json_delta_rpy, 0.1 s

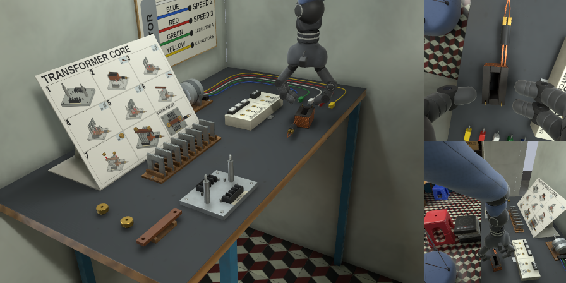R 125 -737 893, 0 0 -100, 69 -72 0, 52, tips 0 -38 162, 15 36 163, -15 37 163. Camera 833 262 1390, -34 -82 -46, -92 40 -5

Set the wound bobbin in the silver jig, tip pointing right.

{"arm": {"position": {"x": -0.2, "y": 0.1, "z": -10.5}}}
